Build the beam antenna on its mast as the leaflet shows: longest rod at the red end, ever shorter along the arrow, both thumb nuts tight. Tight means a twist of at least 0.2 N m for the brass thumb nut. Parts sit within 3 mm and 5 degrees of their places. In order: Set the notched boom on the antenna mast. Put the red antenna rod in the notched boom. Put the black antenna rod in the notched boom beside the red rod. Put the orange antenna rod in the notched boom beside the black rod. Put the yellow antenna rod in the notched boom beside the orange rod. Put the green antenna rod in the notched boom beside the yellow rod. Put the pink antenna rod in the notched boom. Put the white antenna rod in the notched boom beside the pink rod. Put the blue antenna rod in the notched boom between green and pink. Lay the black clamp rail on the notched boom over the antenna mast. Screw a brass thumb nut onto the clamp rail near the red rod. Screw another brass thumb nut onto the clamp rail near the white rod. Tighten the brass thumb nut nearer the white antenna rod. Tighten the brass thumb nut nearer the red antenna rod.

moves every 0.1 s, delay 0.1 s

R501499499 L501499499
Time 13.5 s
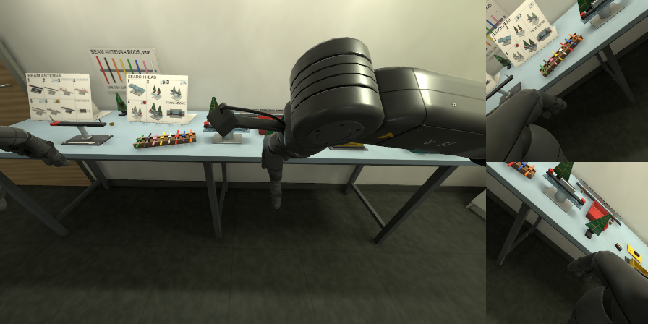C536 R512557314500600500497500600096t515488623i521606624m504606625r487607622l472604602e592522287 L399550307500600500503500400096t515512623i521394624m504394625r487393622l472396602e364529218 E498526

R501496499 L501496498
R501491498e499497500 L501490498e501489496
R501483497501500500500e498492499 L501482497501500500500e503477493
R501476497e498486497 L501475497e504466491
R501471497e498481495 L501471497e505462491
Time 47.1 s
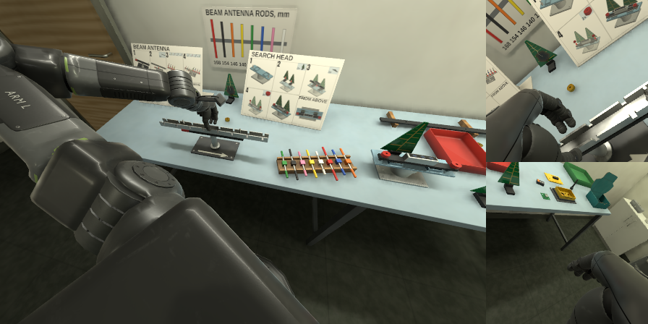C552 R634570191500600501592500539096t515488623i521606624m504606625r487607622l472604602e563526119 L463599378497600501477500403029t515475624i524432625m506431626r490457556l478458550e396522316 E545550

L501494501i500499500r500502506l500502505
Lr500502504l500502504
Lr500503504l501501506
Lr500502504
Lt500501501i499498501m500500499r500501503l500500502
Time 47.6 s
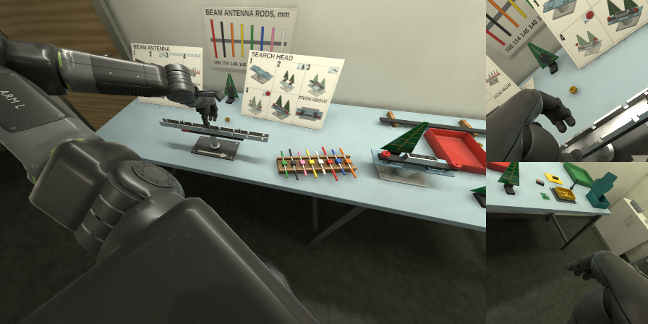C552 R634570191500600501592500539096t515488623i521606624m504606625r487607622l472604602e563526119 L463596378497600501477500403031t515476624i524430625m506431626r490460562l479461557e395521315 E545550

Lt500508501i498489502m500508495l500500501
Lt500521502i496477502m499522477r500500501
Lt500530499i495470498m500523462r500499502
Lt500527497i494476496m500514462l500500501
Li495487497m501503476
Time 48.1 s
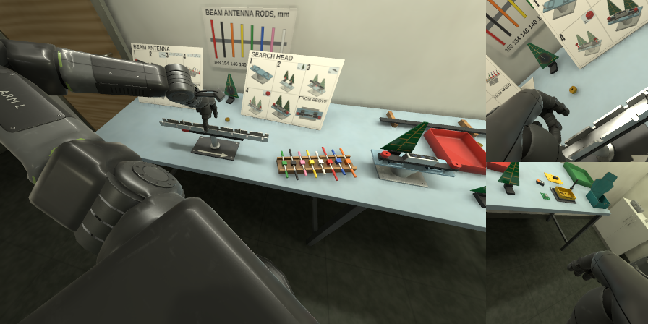C552 R634570191500600501592500539096t515488623i521606624m504606625r487607622l472604602e563526119 L463596378497600501477500403058t515502626i519402626m505455593r490460565l478461558e395521315 E545550

Lm501502491
Lm500501494
hold
Lm500500497
hold
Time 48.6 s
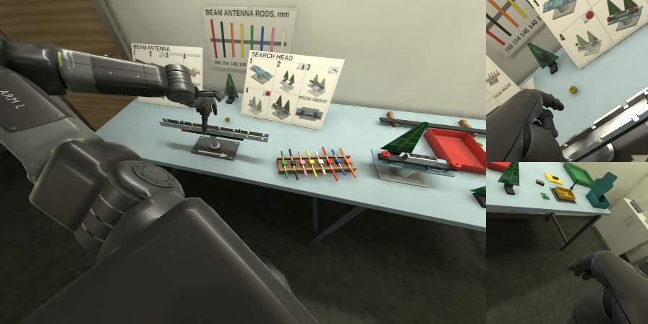C552 R634570191500600501592500539096t515488623i521606624m504606625r487607622l472604602e563526119 L463596378497600501477500403072t515512623i515394623m506457574r490460566l478461559e395521315 E545550

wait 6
L506498499500502500500t500496501i499511502
L513496498500504500500t500490501i499517502
L523497496500507500500t500488501i500517501
L531499494500509500500t500487500i500513500
L540500491500513500500t500488500i500512500
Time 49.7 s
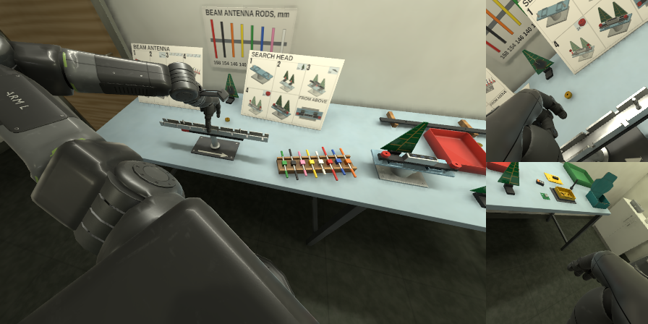C552 R634570191500600501592500539096t515488623i521606624m504606625r487607622l472604602e563526119 L469595377498600501471500404051t515501624i515412625m506457574r490460566l478461559e396522317 E545550

L548500489500515500500t500487500i500513500
L554500488499517500500t500487500i500512500
L558500487499518499500t500489500i500512500
L559500487499519499500t500490500i500510500
L560500487500519499500t500491500i500505500
